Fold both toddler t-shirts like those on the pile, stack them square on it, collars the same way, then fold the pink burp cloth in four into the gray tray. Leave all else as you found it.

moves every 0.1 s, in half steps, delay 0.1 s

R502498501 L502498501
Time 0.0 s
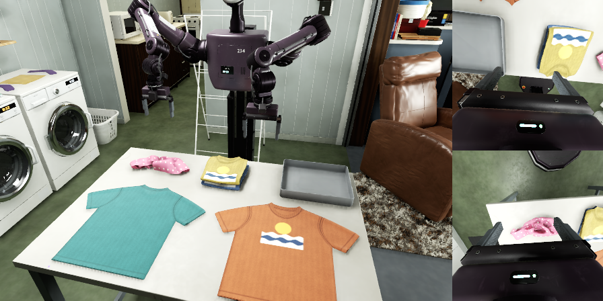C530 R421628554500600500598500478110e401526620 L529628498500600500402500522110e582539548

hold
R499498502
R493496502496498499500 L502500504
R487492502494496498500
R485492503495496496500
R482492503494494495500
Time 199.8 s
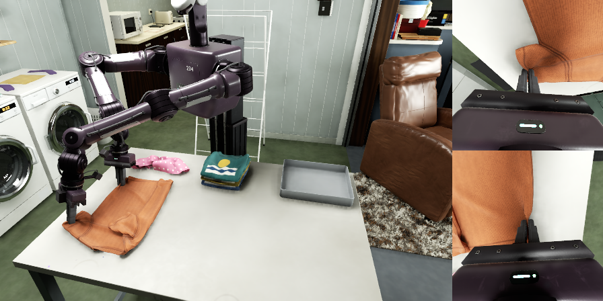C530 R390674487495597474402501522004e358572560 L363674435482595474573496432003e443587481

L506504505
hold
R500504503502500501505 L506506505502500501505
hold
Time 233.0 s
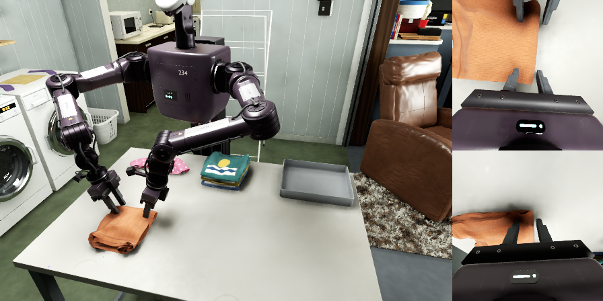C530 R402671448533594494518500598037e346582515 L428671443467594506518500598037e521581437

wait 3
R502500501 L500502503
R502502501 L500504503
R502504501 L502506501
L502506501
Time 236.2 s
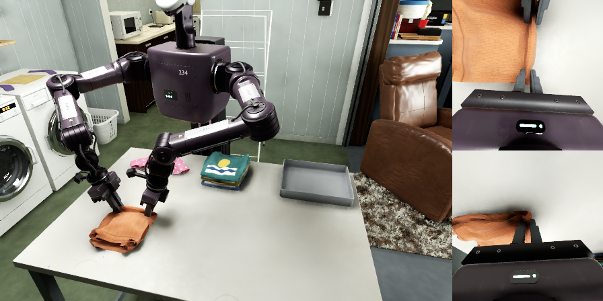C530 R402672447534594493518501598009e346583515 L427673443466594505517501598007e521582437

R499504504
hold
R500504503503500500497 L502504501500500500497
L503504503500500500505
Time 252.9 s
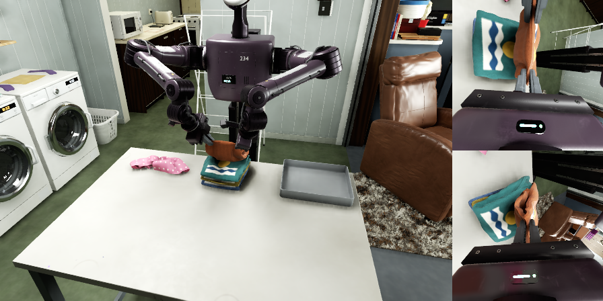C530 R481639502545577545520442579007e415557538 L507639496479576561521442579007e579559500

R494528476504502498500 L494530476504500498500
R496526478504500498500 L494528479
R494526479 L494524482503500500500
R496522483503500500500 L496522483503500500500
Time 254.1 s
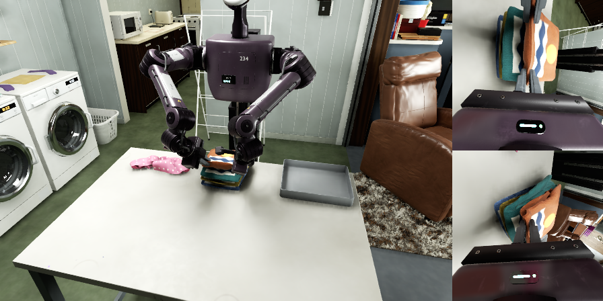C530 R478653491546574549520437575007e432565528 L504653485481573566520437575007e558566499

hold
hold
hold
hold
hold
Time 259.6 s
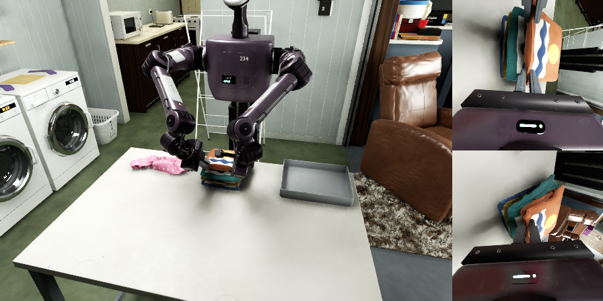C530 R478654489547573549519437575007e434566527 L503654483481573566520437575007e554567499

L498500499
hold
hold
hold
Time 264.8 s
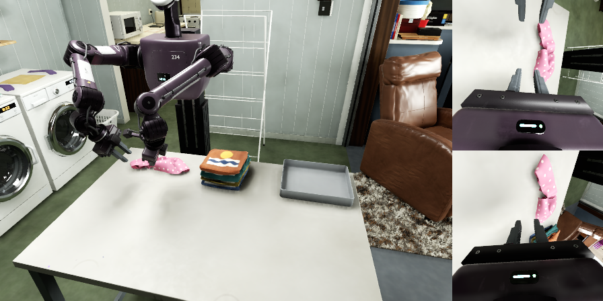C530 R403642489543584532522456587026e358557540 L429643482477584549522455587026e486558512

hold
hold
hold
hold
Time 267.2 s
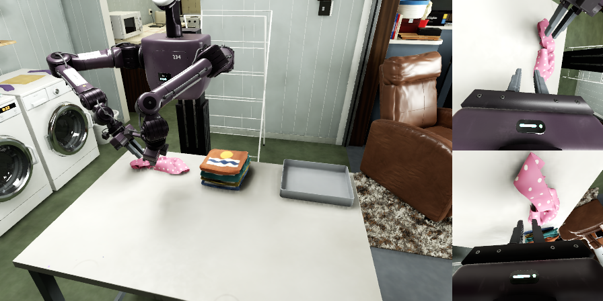C530 R409657514561578486530494595016e317576575 L428643483477584549522455587026e486558512

R516518512487504494500
R513512506488504495500
R509506502
Re502498494
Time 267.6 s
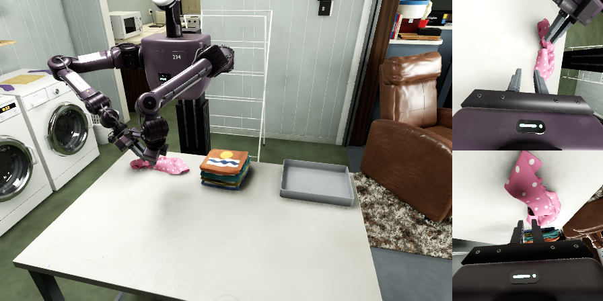C530 R411660515564574479532500595016e316579577 L428643483477584549522455587026e486558512

hold
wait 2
L502498504
R503498503
hold
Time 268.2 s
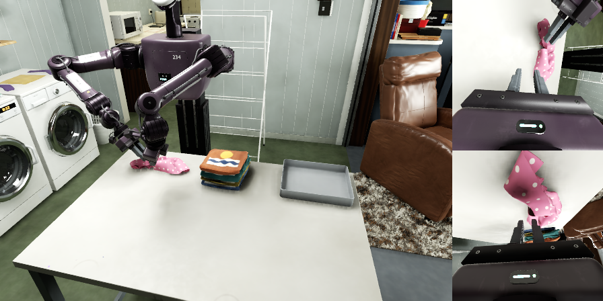C530 R412661515564574479532500595016e316579577 L428643483477584549522455587026e486558512

hold
R502498501
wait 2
R503508500498500496500
R504516498497500495500
R501520498497500492500
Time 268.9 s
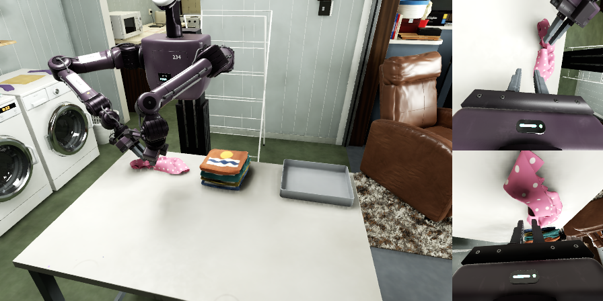C530 R412662515565573478532500595016e316580577 L428643483477584549522455587026e486558512

R503518497497500492500
R503518500497500492500
R506516500497500492500
R508516499
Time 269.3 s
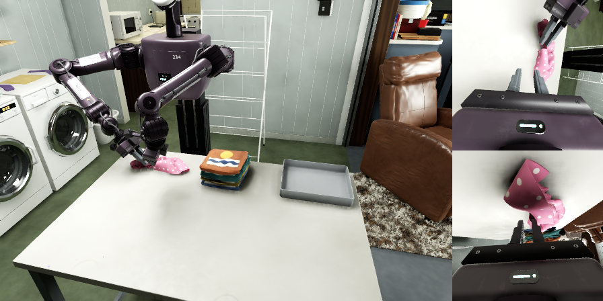C530 R412667514570567476532500595016e316584578 L428643483477584549522455587026e486558512

R510516498
R511514496
R513512498
R514508499
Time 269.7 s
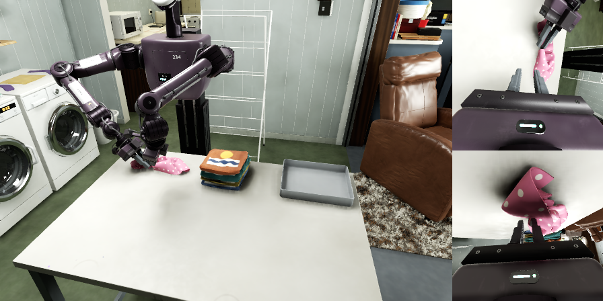C530 R415670513570567476532500595016e318586576 L428643483477584549522455587026e486558512

R515506497
R515504497
R515504497
R517502496e511502481
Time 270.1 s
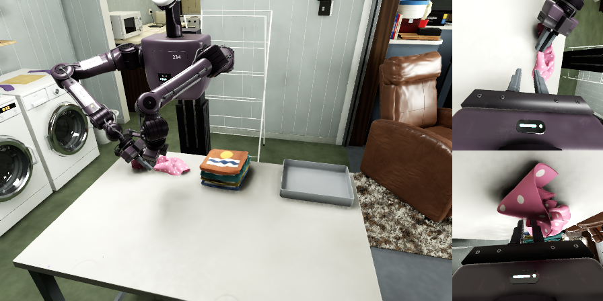C530 R418672512570567476532500595016e319587573 L428643483477584549522455587026e486558512

R517502496e511500481
R513500498
hold
hold
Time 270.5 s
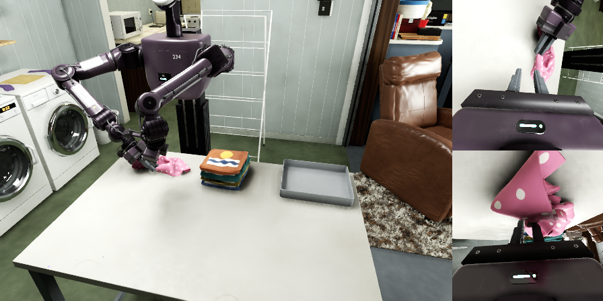C530 R420672512570567476532500595016e321587571 L428643483477584549522455587026e486558512

hold
R493490505502500507500
R488482505504500511503
R489476504504500514500
R495478503507500517507
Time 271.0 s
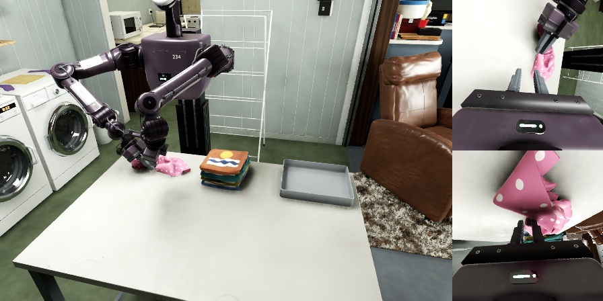C530 R418669512565572478532500595019e320584571 L428643483477584549522455587026e486558512

R501474498507500522500
R507472498509502529504
R511476499511502530500
R511482496509502529500
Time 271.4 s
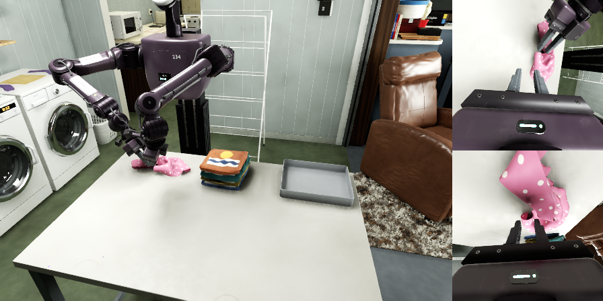C530 R418664512552583482533500594027e325577562 L428643483477584549522455587026e486558512

R511490496509502526500e547466446
R510494498509502521500
R511498499507502517500
R511498499507500517500
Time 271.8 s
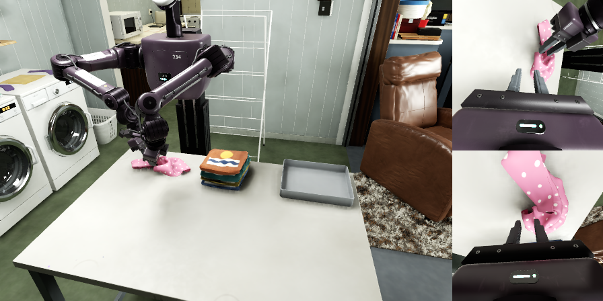C530 R420662511536592487534500594027e334572553 L429643483477584549522455587026e486558512

R511498499506500518500
R511498499504502517500
R507500501502502510500
hold
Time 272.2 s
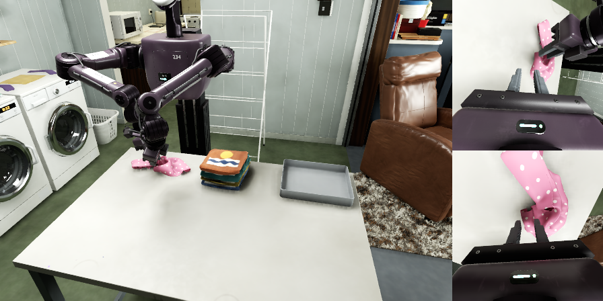C530 R423662510525596490535501594027e342569547 L429643482477584549522455587026e486558512

hold
R500498503
R502498501
R501502498500498500500
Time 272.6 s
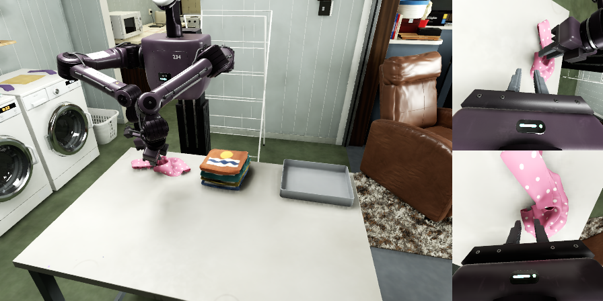C530 R422662510524596490535501594027e343569546 L428643483477584549522455587026e486558512

R501508496
R501514493502498501500
R501518493500498500503
R500522497500498500500
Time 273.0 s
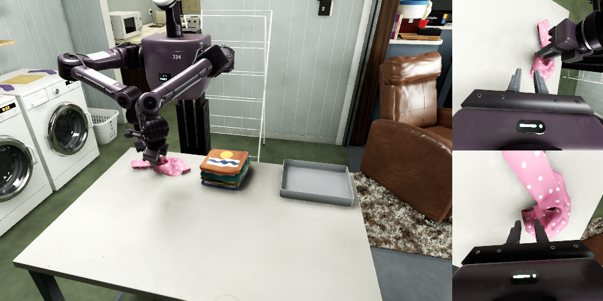C530 R423665509524597491534500594027e344571545 L429643483477584549522455587026e486558512

R498524499500498500500
R500522500
R502520501500498500500
R502516501
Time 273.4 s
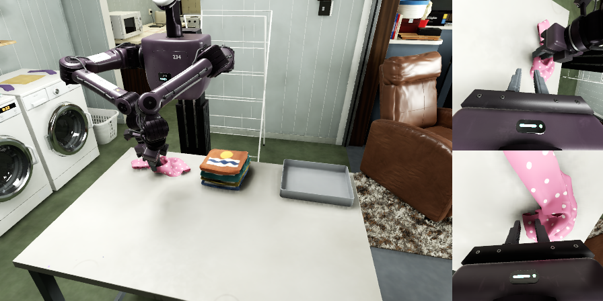C530 R423670508524597492533500595030e345574545 L429643483477584549522455587026e486558512

R502512501500498500500
hold
hold
hold
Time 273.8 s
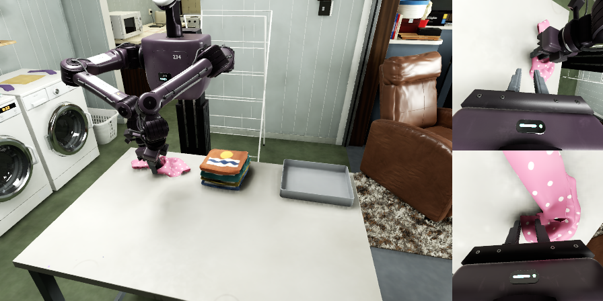C530 R423672508524597492531500595030e345575545 L429643483477584549522455587026e486558512

hold
hold
R499500502
hold
R499498502
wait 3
R502502501
R502504501
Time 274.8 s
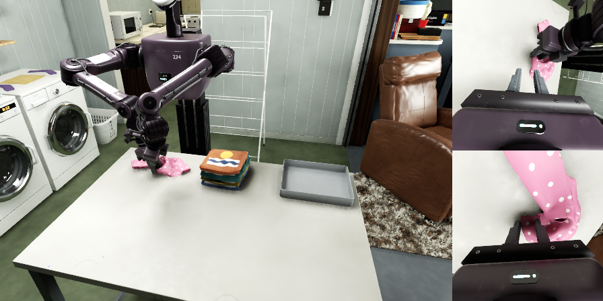C530 R423672508525597492532500595030e345575545 L429643483477584549522455587026e486558512

R500504503
R499504502
R499504502
hold
hold
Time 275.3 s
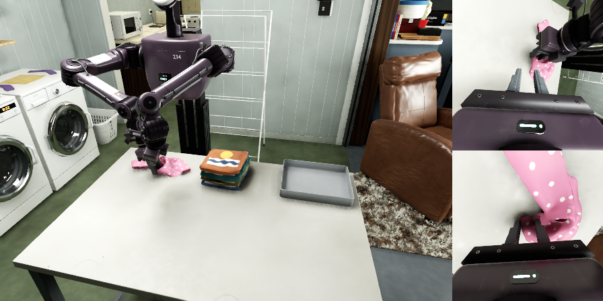C530 R423673508525597492532500595030e345575545 L429643483477584549522455587026e486558512

R497504503500500500495
hold
hold
R500504503
R500504503499500502495
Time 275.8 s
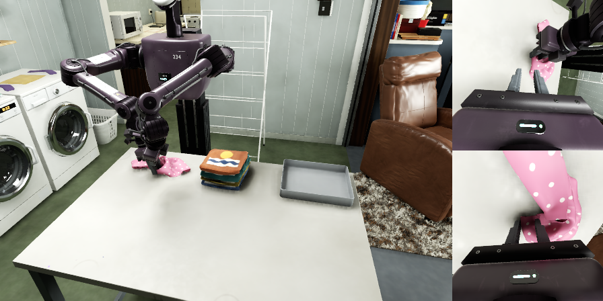C530 R422673508525596492532499595025e345575545 L429643483477584549522455587026e486558512

hold
hold
R500500503
R500502503
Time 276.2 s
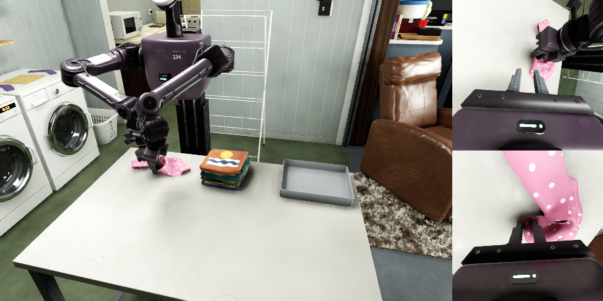C530 R422674508525597492532500595020e345576545 L429643483477584549522455587026e486558512

hold
R500502500
R500502500
R500502503
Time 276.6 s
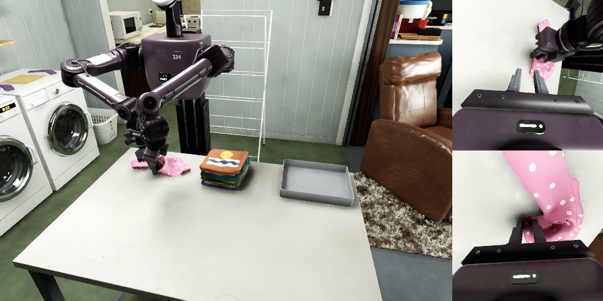C530 R422674508525597492532500595020e345576545 L429643483477584549522455587026e486558512

R500502503
hold
hold
R500504503
hold
R500502503
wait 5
R500504503
hold
hold
R500502503
hold
hold
R500504503
hold
R500502503
hold
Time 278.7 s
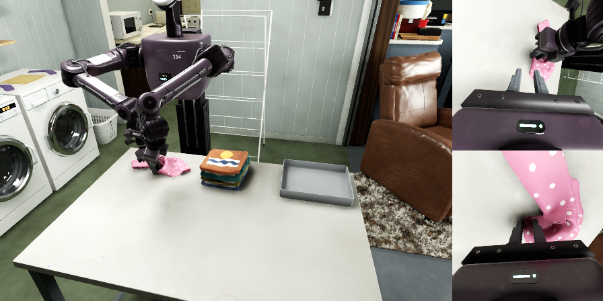C530 R422674508525597492532500595020e345576545 L429643483477584549522455587026e486558512

hold
hold
R500504503
hold
hold
R500502503
hold
hold
R500504503
hold
R500502503
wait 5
R500504503500500500495
hold
R500502503
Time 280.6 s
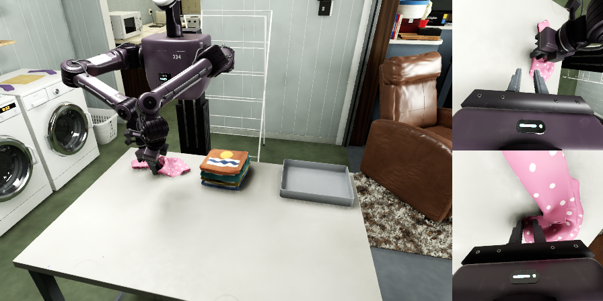C530 R423674508525597492532499595016e345576545 L429643483477584549522455587026e486558512

R500502503500500500495
R500502500500500500495
hold
R500502503499500502497
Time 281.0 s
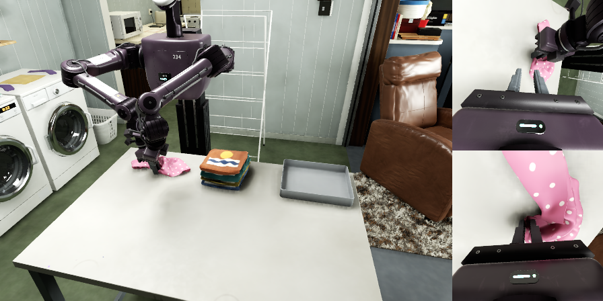C530 R422674508525597492532499595008e345576545 L429643483477584549522455587026e486558512

hold
R500504503500500500497
hold
hold
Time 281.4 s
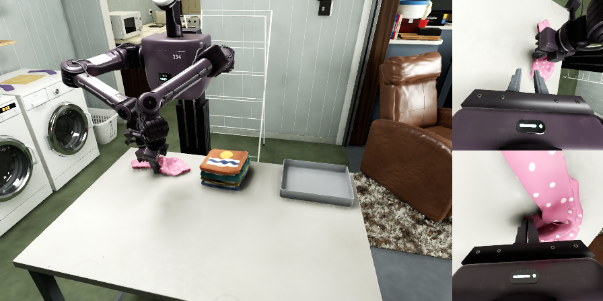C530 R422674508525597492532499595003e345576545 L429643483477584549522455587026e486558512

hold
R500494500500500500497 L506494502497500503500
R500484500498498499500 L511488502495498509500
R502476501 L516484503494496510500
R502470504498498499505 L519482506494498510500
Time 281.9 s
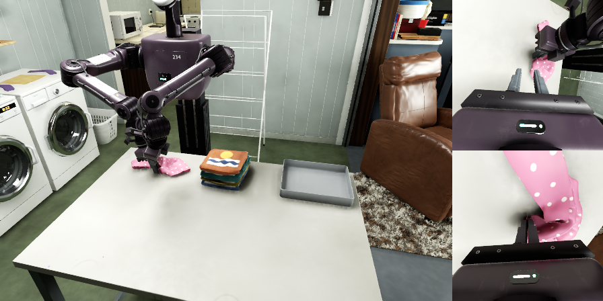C530 R422672508526596492531500595003e344575545 L430641482472584546523459588026e494558511

R500464503 L520478507494498510500
R497462503500500497500 L521476510492496512503
R496460502500500497500 L524474512492496512500
R496456502 L527474515492498512500
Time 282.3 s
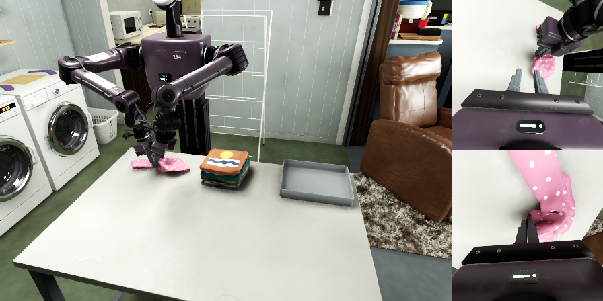C530 R422665508527596492531500595003e341571547 L434637484465584542524465591026e510557513

R495454503498498499500 L525474517492498512500
R493452505500498497500e488476511 L525474519492496512500
R490450505500498497500e490472512 L527472521491496513500
R488448505 L529472522491498513500
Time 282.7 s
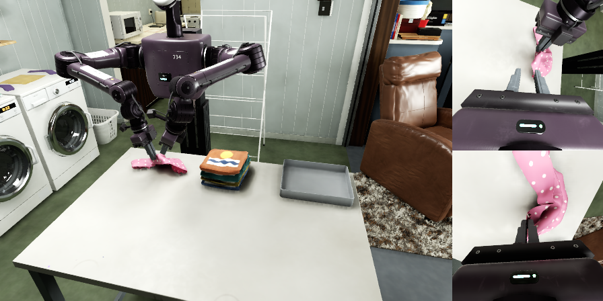C530 R421654508529595492530500596003e338566550 L440631487456583535525473593029e526558518

R488446505500498497500 L529472522492498512500
R488444505500498497500 L527472524492496512500
R485444505 L524474524491496513500
R485444505498498499500 L524474524491498513500
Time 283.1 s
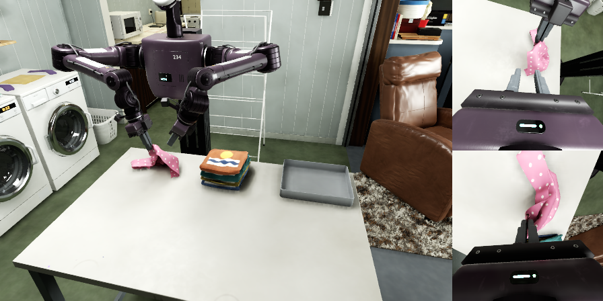C530 R418642509530595492528500596003e335561554 L446625491448580528524482595029e540560527

R485442505500498497500 L524474524492498512500
R482442506500498497500e487474521 L522476524492498512500
R481440507e486474522 L519478524492498512500
R481440507500498497500e489476522 L517480523494498510500
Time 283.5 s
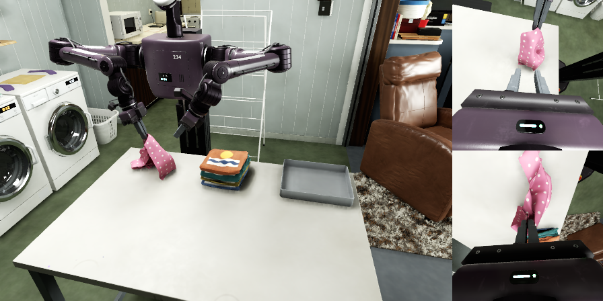C530 R414628510532594491527500596003e331555559 L452620497439576522524492597029e550563536

R481440507500498497500 L514482520494496510500
R481440507 L510482519494496510500
R481442507498498499500 L507486517494498510500
R482442506498498496500 L504490514495498509500
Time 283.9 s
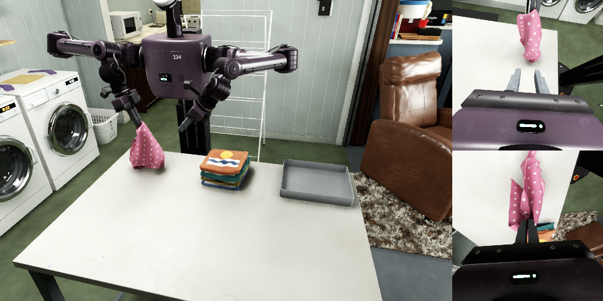C530 R410617511534594491526500597003e328551564 L455616500433572517522498598029e557566544

R480442504e493474523 L502494510
R481442507500498497500e498462527
R483444507e499464526
R483446507e502468523
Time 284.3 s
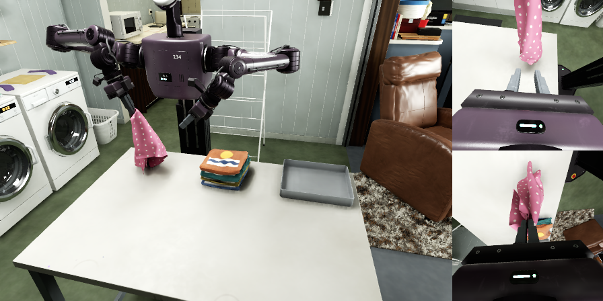C530 R407604512536593491525500597003e327544570 L455615501431571515521500598029e558567546

R486446507500498497500e503468524
R488448505e503472521
R488450505498498499500e506472518
R490452505498498499500e507470519
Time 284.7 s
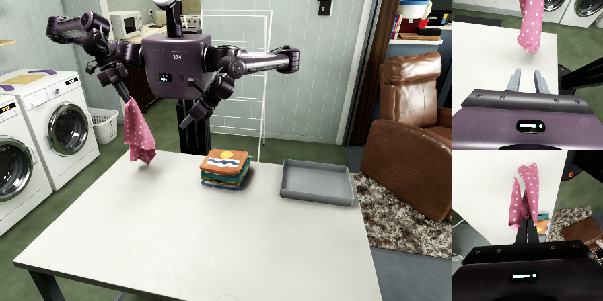C530 R403591513538592491524500597003e327537576 L455615501431571515521500598029e558567546

R492454503e508474518
R492456503500500497500e510474516
R495460503500500497500e510474516
R496462505498498499500e511478512
